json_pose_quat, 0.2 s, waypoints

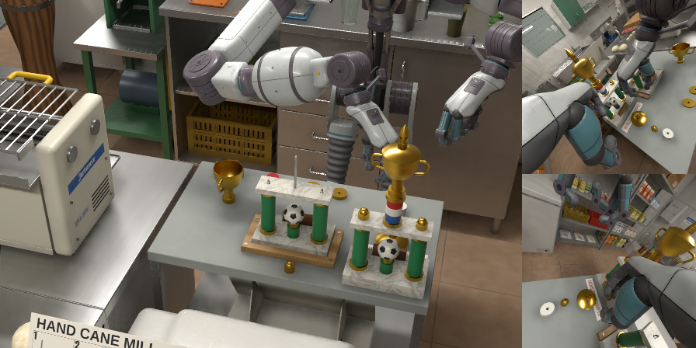R 616 95 193, 1 -1 -100, 70 71 0, 29, tips 22 34 153, 33 84 154, 9 84 154. L 578 271 284, -1 0 -100, -86 51 1, 29, tips 24 -24 133, 24 -92 135, 9 -54 93. Base. Camera 2157 236 1273, -78 -22 -58, -27 96 0
{"right": {"position": [0.616, 0.095, 0.193], "rotation": [0.007, 0.379, 0.926, -0.005], "gripper": 0.029, "thumb": [0.022, 0.034, 0.153], "index": [0.033, 0.084, 0.154], "middle": [0.009, 0.084, 0.154]}, "left": {"position": [0.578, 0.271, 0.284], "rotation": [0.002, 0.495, -0.869, -0.003], "gripper": 0.029, "thumb": [0.024, -0.024, 0.133], "index": [0.024, -0.092, 0.135], "middle": [0.009, -0.054, 0.093]}, "base": [0.000, 0.000, 0.000]}

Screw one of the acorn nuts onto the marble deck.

{"right": {"position": [0.596, 0.123, 0.157], "rotation": [0.003, 0.305, 0.952, -0.004], "gripper": 0.035, "thumb": [0.021, 0.030, 0.153], "index": [0.034, 0.086, 0.154], "middle": [0.009, 0.086, 0.154]}, "left": {"gripper": 0.030, "thumb": [0.024, -0.023, 0.134], "middle": [0.009, -0.055, 0.092]}}
